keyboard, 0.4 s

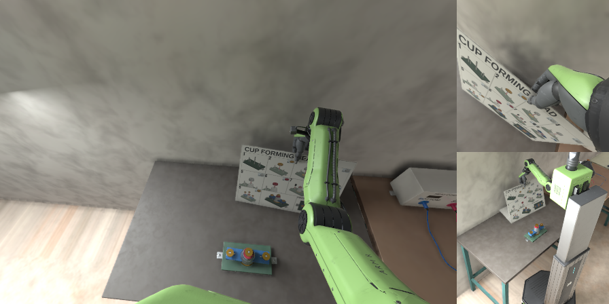R 259 597 445, -3 94 -34, 7 34 94, 0, tips 15 46 123, 20 58 125, 3 56 124, -10 43 55. Base. Camera 868, 0 78 62, 100 0 0

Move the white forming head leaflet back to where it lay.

> d2 f9 w22 thumb -1 -1 1
